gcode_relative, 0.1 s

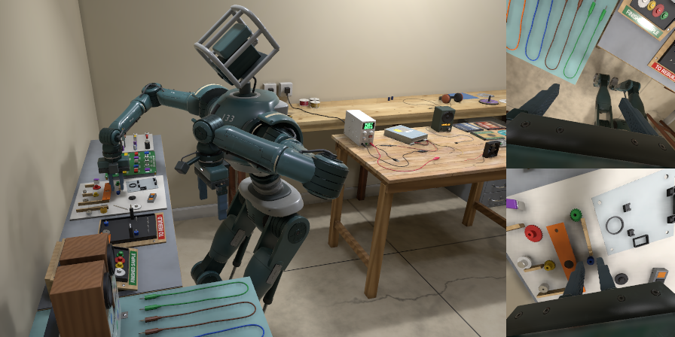R 416 -333 40, 0 0 -100, -97 26 0, 24. L 283 289 232, 0 0 -100, 0 -100 0, 110. Base. Camera 646 1144 755, -45 -79 -41, -87 49 0

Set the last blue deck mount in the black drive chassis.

T1 G91 G1 X-0.1 Y-0.1 Z-4.1
